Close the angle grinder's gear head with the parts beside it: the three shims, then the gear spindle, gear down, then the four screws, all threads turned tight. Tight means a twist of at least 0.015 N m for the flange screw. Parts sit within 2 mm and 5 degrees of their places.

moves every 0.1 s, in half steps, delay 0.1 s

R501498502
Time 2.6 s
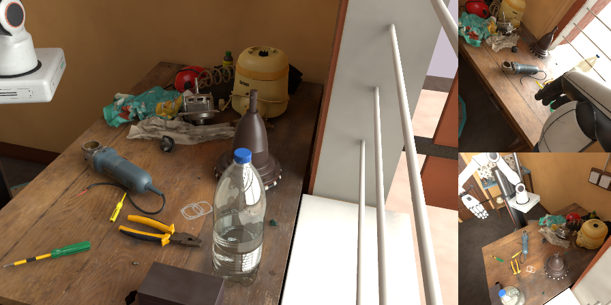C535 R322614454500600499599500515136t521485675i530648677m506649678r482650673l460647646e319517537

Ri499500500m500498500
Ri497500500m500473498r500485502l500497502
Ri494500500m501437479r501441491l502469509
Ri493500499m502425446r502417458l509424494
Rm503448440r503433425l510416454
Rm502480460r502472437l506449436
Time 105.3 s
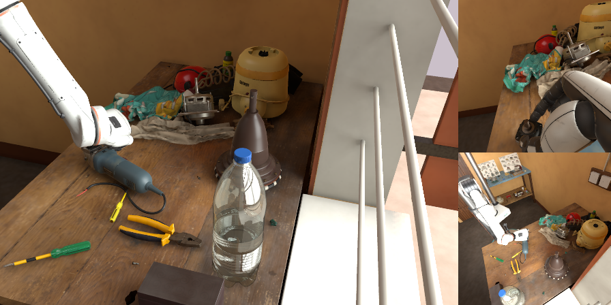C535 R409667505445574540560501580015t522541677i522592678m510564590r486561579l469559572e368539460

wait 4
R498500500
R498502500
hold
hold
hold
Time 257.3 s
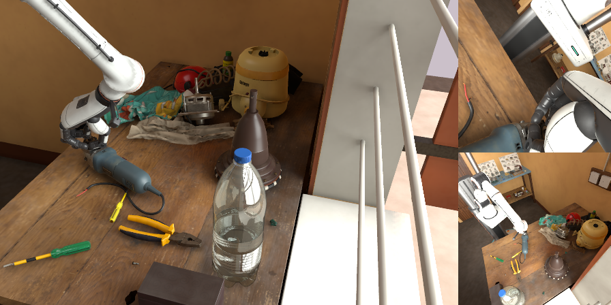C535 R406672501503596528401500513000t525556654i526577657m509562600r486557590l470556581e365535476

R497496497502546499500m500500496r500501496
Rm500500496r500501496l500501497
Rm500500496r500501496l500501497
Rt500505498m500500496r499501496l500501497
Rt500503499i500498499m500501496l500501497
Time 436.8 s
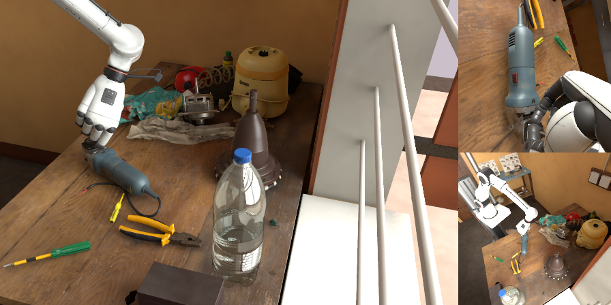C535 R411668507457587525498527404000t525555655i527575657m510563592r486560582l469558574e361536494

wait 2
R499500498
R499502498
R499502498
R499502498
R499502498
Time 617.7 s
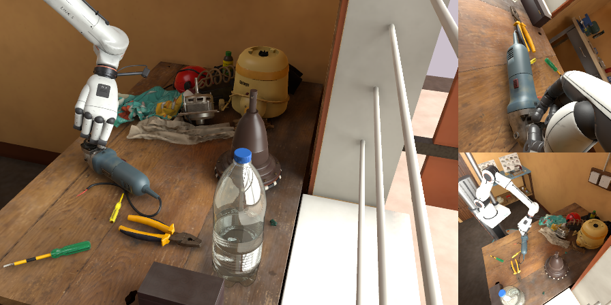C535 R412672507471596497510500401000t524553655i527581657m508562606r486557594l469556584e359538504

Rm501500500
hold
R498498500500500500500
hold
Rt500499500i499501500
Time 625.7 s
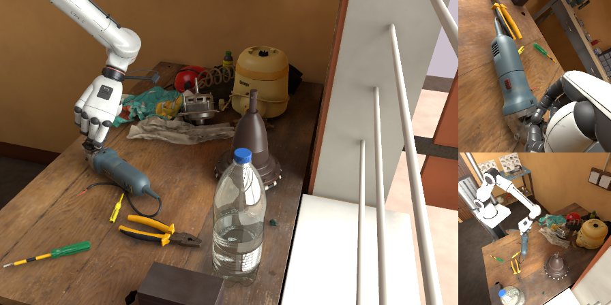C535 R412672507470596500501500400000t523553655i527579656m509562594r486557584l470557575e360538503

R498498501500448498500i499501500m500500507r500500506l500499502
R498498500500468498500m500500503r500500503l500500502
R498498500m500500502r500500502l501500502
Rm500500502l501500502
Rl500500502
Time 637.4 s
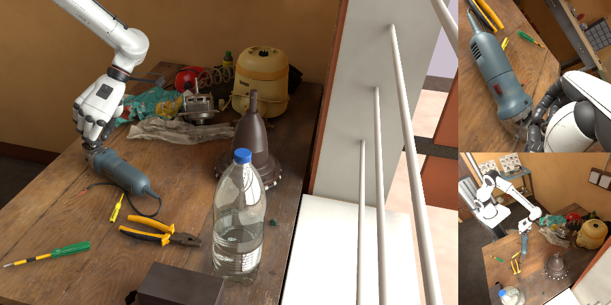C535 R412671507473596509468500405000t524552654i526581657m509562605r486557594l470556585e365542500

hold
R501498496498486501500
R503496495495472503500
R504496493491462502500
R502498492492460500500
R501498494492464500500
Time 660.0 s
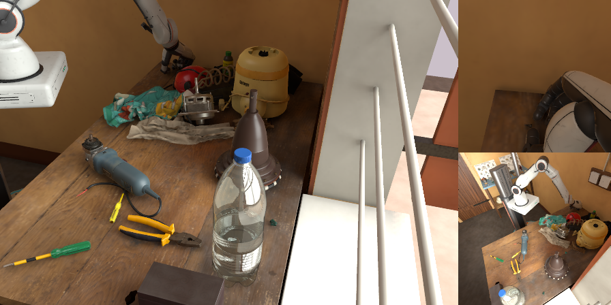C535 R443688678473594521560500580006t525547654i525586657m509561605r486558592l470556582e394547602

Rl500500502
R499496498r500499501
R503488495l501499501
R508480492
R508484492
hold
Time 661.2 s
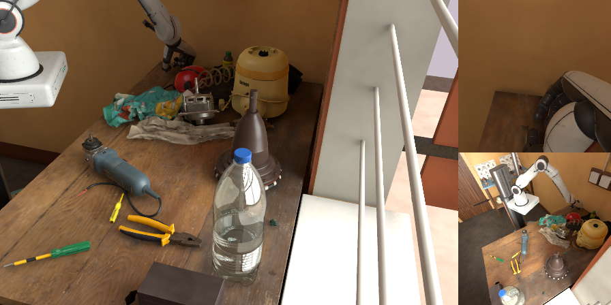C535 R444685678471594518554500584006t525547654i525586657m509561605r486557594l470555585e395547601

R493506503500482500500
R496512501500490500500
R498508500
hold
hold
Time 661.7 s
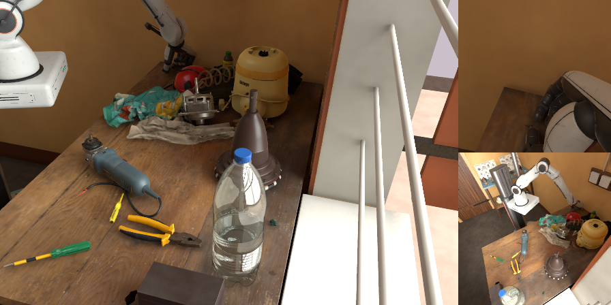C535 R443687679470594515544500590006t525547654i525586657m509561605r486557594l470555585e397550602

hold
hold
R498500500
R498504500
R499504498
R499504498
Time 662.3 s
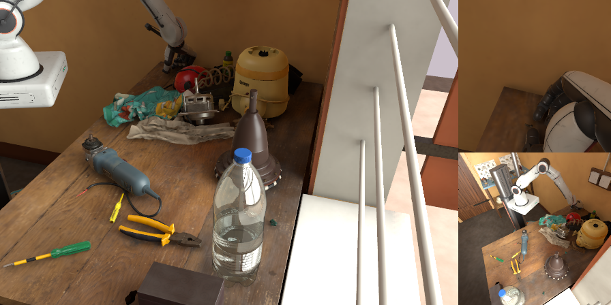C535 R443688679470594515544500590006t525547654i525586657m509561605r486557594l470555585e397550602

R499502498
R499504498
R499498498
hold
hold
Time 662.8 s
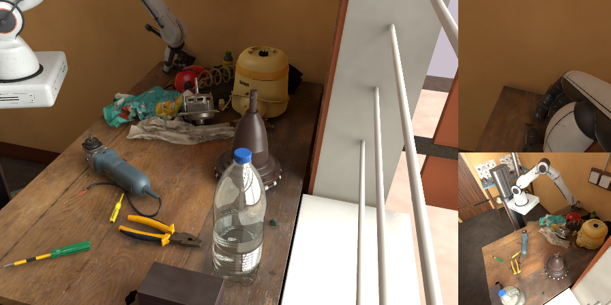C535 R443688679470594515544500590005t525547654i525586657m509561605r486557594l470555585e397550602

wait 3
Rt499505500i500495500
hold
Rt500504500i501495500
Rt500503500i500495500
Ri500495500
Rt500503500i500495500
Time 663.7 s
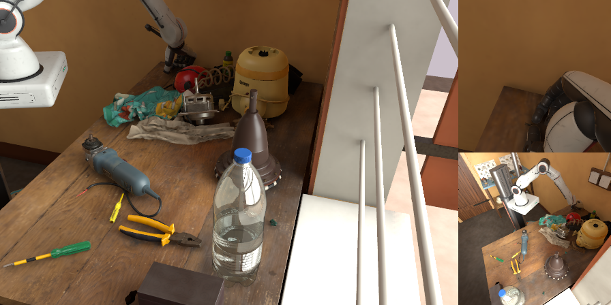C535 R443688679470594515544500590000t524553654i526579657m509561605r486557594l470555585e397550602

Rt500503500i500495500
Rt500504500
R499500498t500499500i500499499
Rt501501499i501498498m500500499r500500499l500500499
Rt501502498i501496497m500500495r500500496l501500496
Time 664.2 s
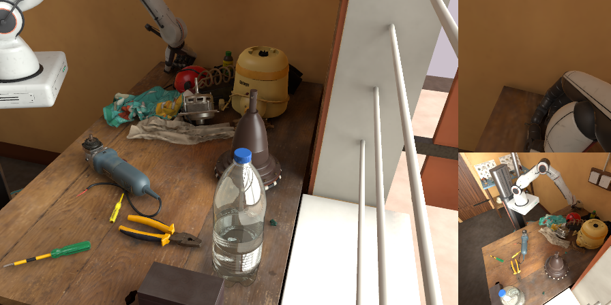C535 R443688679470594515544500590000t524555654i526576656m509561605r486557594l470555584e397551602

R498498500i500497499
Rt500502499m500500495r500500496l501501496
Rt500501500i500498500m500500496r500500496l501501496
Rm500500496r500501496l500501497
Ri500499499m500501498l500501498
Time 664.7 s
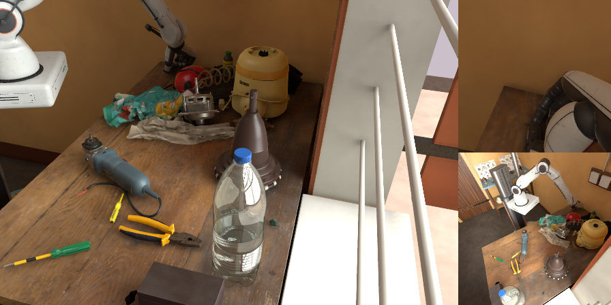C535 R443688679470594515544500590000t525555654i526575657m509562597r486557587l470556578e397551602

Rt500502499r499502499l500501500
R499486498
R499456498
R500420498
R500390498
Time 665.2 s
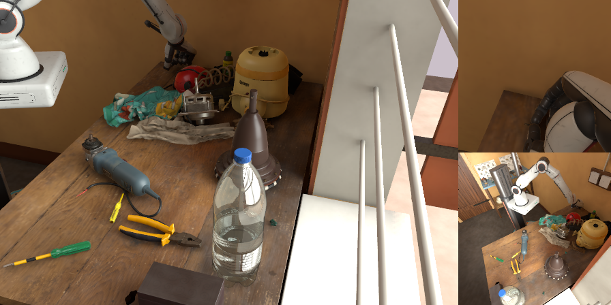C535 R443680679470594515544500590000t524555654i526575656m509563597r486559586l470557578e394545600

R500372500
R498366500t500503499i500497499
R499368498497500497500m500500499r500501498l500500499
R500372492491502488500t500504499m500500498l500500498
R501396488483506477500m500500497r500501497
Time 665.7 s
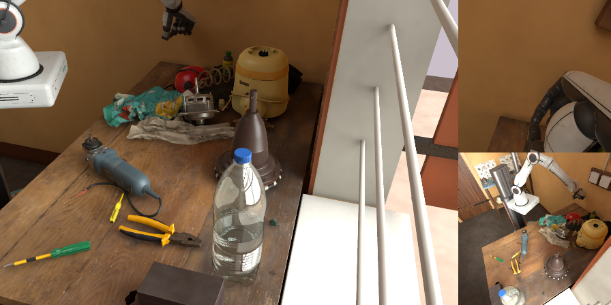C535 R444645678475596513546500589000t524555654i526575657m509563596r486559585l469558577e378527591

R502436484476510470500i501496498m500500497l501501498
R500470484473512467500r500501498
R501486488476510470500m500500498
R502492492482506473500
R500496492485506478500
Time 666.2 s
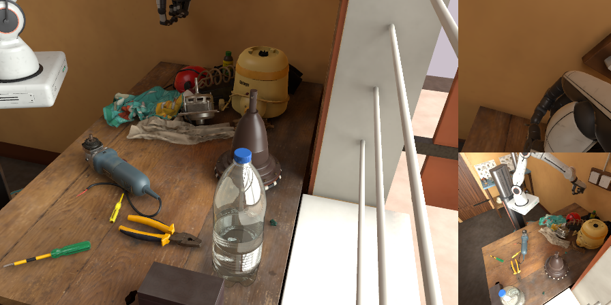C535 R446637673502600495555504584000t524555655i527575657m509563592r486560582l470559575e364519588

R500496492486506482500
R500498492486504482500
R501498494486504482500
R499498494485506484500
R500500492485506484500
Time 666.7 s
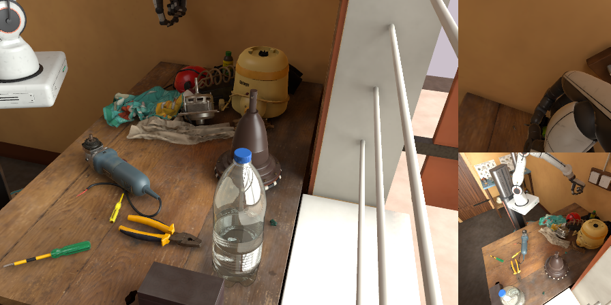C535 R447636671516597481560505580000t524555655i527575657m509563592r486560582l470559575e360518589

R502500492484506482500
R502500490480506479500
R502500490477508476500
R503504488472512471500
R506504485463514465500
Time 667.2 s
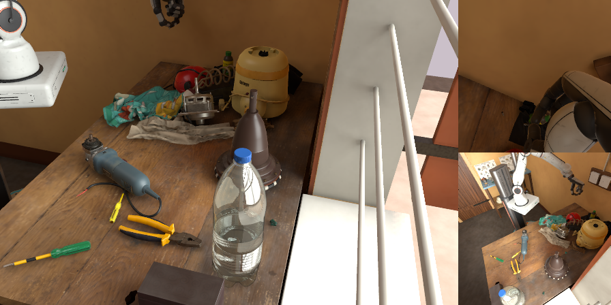C535 R448637667531587462568508573000t524555655i527575657m509563592r486560582l470559575e358520595

R508508483456514461500
R508516483452516460500
R508542483453516462500
R505580487462512471500
R503614488472508481500
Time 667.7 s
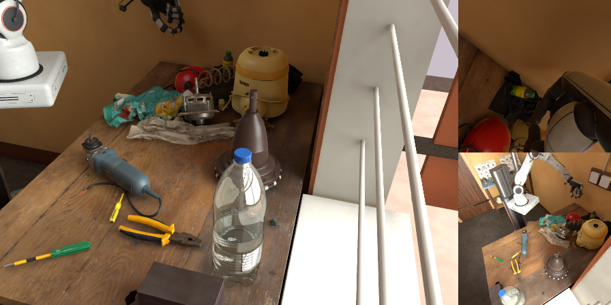C535 R452645661546553429580510559000t524555655i527575657m509563592r486560582l470559575e362535617

R502628492484504490500
R499626496495500495500
R497614497
R497596495
R499572498
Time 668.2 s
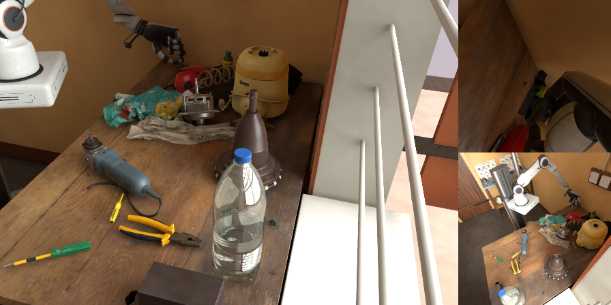C535 R452676660546546424582510556000t524555655i527575657m509563592r486560582l470559575e369557633

R499544498
R499518498
Rt501504498i500497499
Rt501503498i500498499m500500502
Rm500500503r500499502l500499502
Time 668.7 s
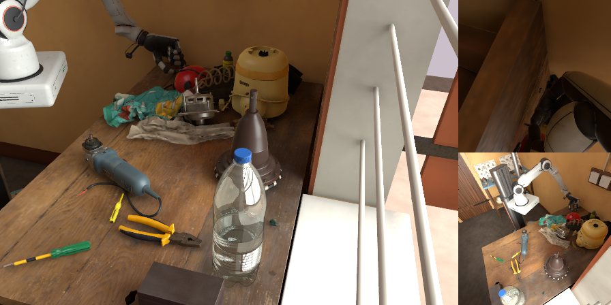C535 R452682660547546425582510557000t524555654i526575657m509563592r486560582l470559575e370561634

R499498498502498499500m500500503
R495498497506494493500t500502499m500500503r500499502l501499502
R495498495509490490500
R495498495509490488500
R497498497508494492500
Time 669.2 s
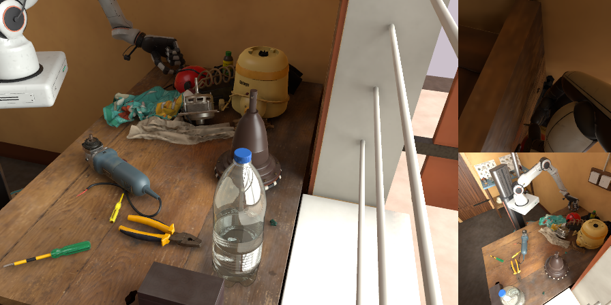C535 R452682660554547430579501562000t524556654i526576657m509562596r486559585l470557577e369559634

hold
R499498498500500498500
hold
hold
hold
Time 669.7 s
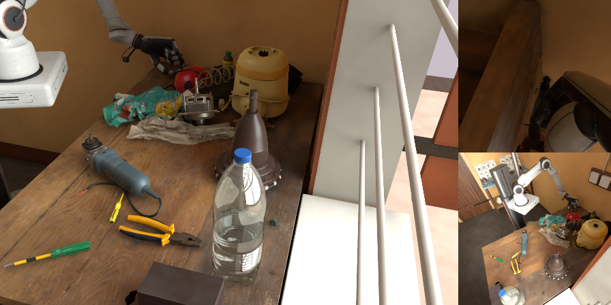C535 R452682660556547431578499562000t524556654i526576657m509562596r486559585l470557577e369559634

R500500498
R500502498
R499504498
hold
R498502500
R498504500
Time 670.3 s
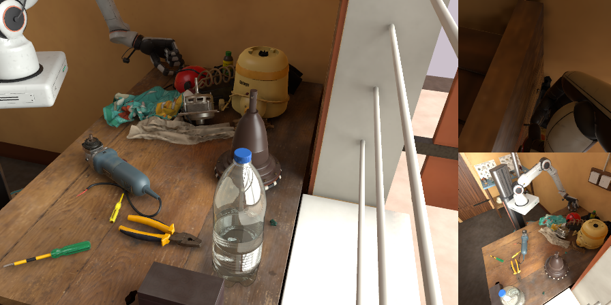C535 R452683660556547431578499562000t524556654i526576657m509562596r486559585l470557577e369560634

R499498498
hold
hold
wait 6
R499500498
hold
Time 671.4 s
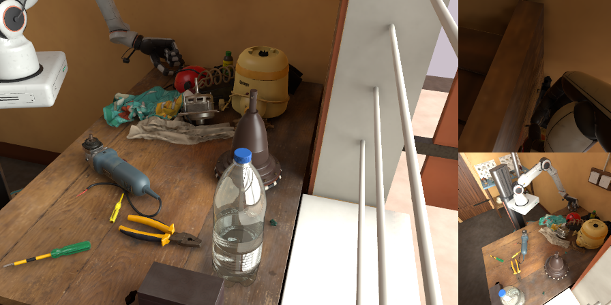C535 R452684660556547431578499562000t524556654i526576658m509562596r486559585l470557577e369560634

R500500500
R500498500503500503500
R500498498507500506500t501501500i501496498r500500501l500500501
R501498496512500509500
R501496496517500514500
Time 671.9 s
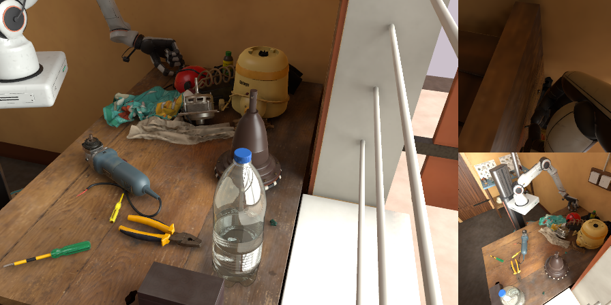C535 R452684661554552434578499562000t524555654i526576657m509562596r486559586l469557578e370558633

R501496494521500517500
R501498494525500518500
R501498494526500520500
R502498492526500520500
R502498492524500520500
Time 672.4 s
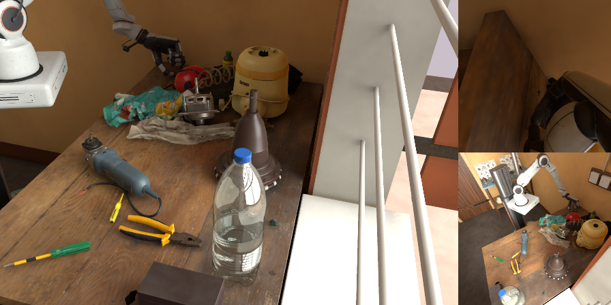C535 R452685660543574448578499562000t525555654i527576658m509562596r486559586l469557578e372547624

R501498494523500518500
R501496494517500514500t500503499r500500499l501500499
R501498496510500509500i500497499m500500499r500500498
R500498498t500503499m500500498r499501497l501501498
Rt500503499i500497498m500501497l500501498
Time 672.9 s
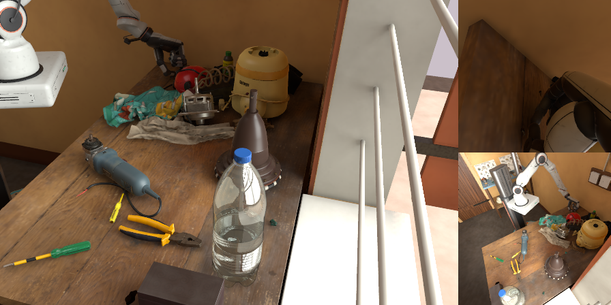C535 R452685660535584458578499562000t525556654i527574657m509562595r486559584l470557576e374542618

Ri501497498m500501497r500501498l500501498
Rr500501498
R497494497
R490472491t500501499i500500499m500499502r500499502l501499501
R479448483t500495500i499507500m500499507r500500505l500500504
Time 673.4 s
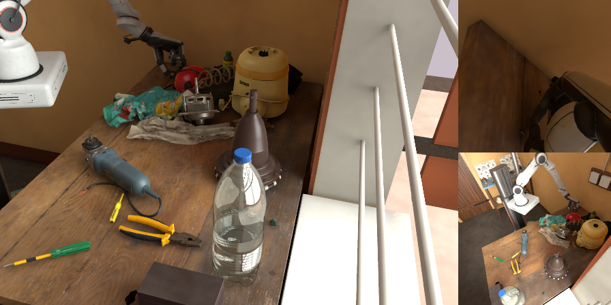C535 R451683660535584458578499562000t525556654i527574656m510563593r486560582l469558575e373540617

R451436462t500491501i498512500m500499505r500499507l500499506
R421436441t500491501i498511501m500497507r500499504l500499504
R404440428t500495500i499506500m499498506r500500503l500499503
R402444426r500500503l501500502
R405446424m500501503l501500502
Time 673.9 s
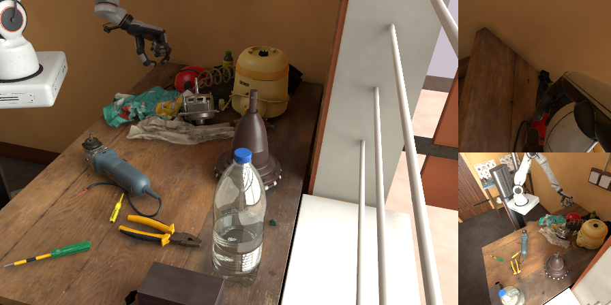C535 R431667645536584459578497563005t524547654i525587657m509560603r486559590l469557581e358522601

R403444424498502501500r500499502l501500502
R403444424m500502502r500499502
R416452435l501499501
R455476465r500499502l501499501
R488494489
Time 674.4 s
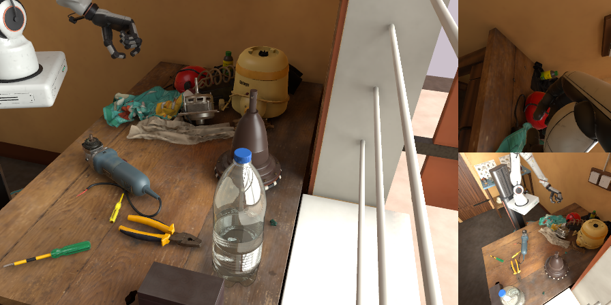C535 R409654629537584460577496563006t524547654i525587656m509562605r486558593l470556584e341512579

hold
hold
hold
hold
R499500498 B499502500
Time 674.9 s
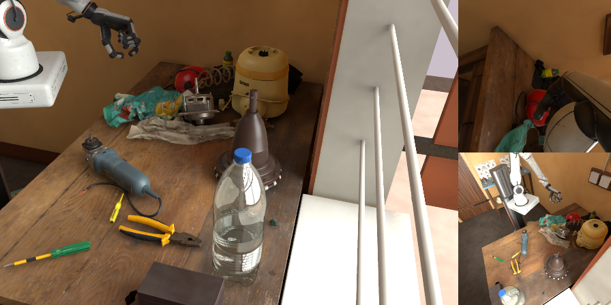C535 R409654629535584458578498562006t524547654i525587656m509562605r486557594l470556584e341512580

B497510500
B495523500
B492536500
B489546500
B487553501
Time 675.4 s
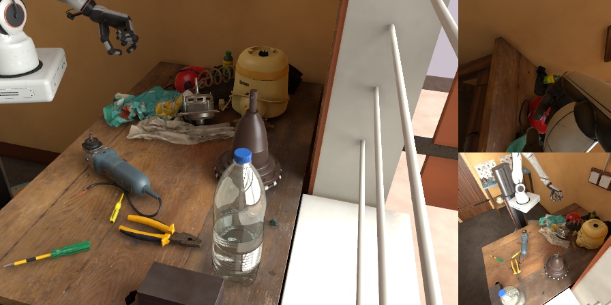C535 R404655642535584459578498563006t524547654i525587656m509562605r486557594l470556584e336512593

B486558501
B485560500
B486560500
B487556501
B488550501
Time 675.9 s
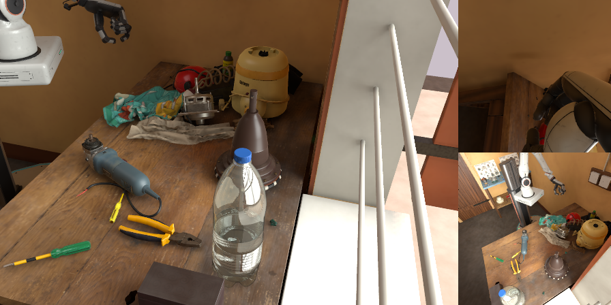C535 R391655673535584458578498563006t524547654i525587656m509562605r486557594l470556584e323512624

B490542500
B492532500
B495519500
hold
hold
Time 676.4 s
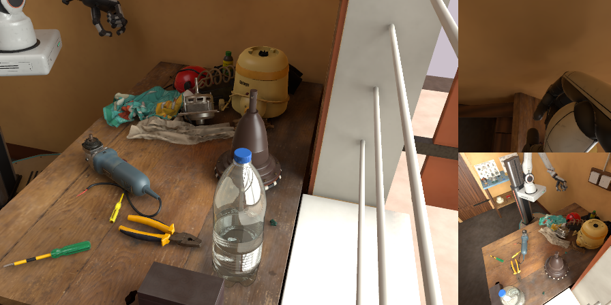C535 R385654687535584458578498563006t524547654i525587656m509562605r486557594l470556584e318512638

hold
hold
hold
R500502498
R501508496e500508500
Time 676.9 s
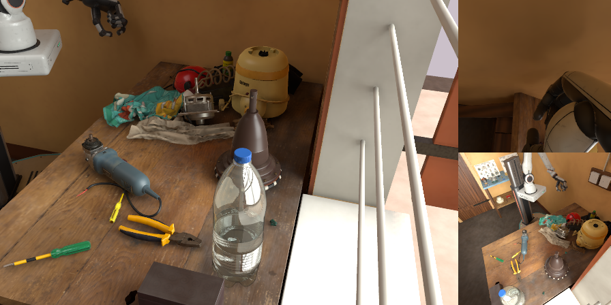C535 R385655687535584458578498563006t524547654i525587656m509562605r486557594l470556584e318512638

R501516496e499518498
R499522498e499526498
R499530498e499532498
R500538498e500538502
R500546498e503544507
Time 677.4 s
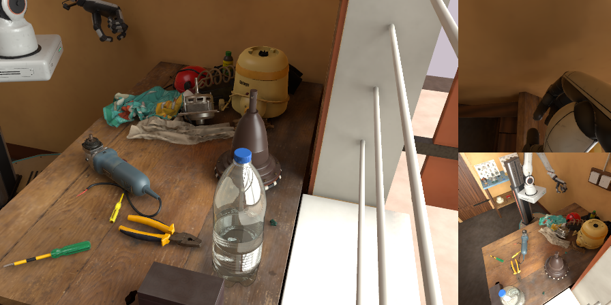C535 R385663686535584458578498563006t524547654i525587656m509562605r486557594l470556584e318519638

R500548500e504544509
R500546498e503542507
R500540498e500540500
R500536498e499540498
R499538498e499540498
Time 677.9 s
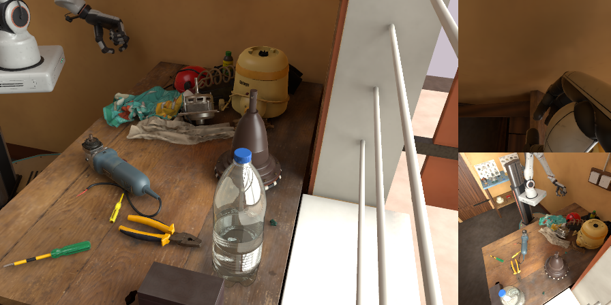C535 R385675687535584458578498563006t524547654i525587656m509562605r486557594l470556584e319531640

R499540498e500540500
R500538498e500540500
R500538498e500538502
R500538498e500540502
R500538498e500540500
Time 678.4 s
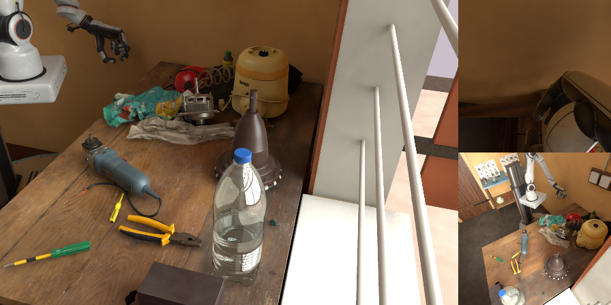C535 R385686687535584458578498563006t524547654i525587656m509562605r486557594l470556584e319542640

R500536498e499540498
R500536498e499540498
R499540498e500540500
R499540498e500540500
R500538498e499540498
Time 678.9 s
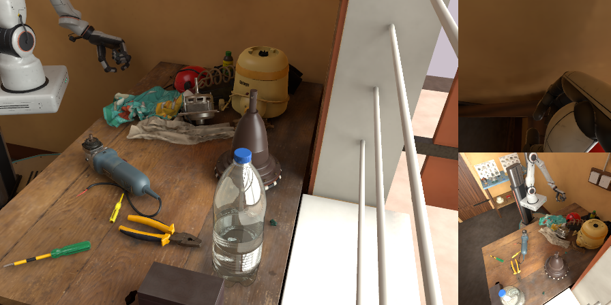C535 R385697686535584458578498563006t524547654i525587656m509562605r486557594l470556584e319553640

R500538500e500540500
R500538500e500540500
R500538498e500540500
R500538498e500540500
R500540498e500540500
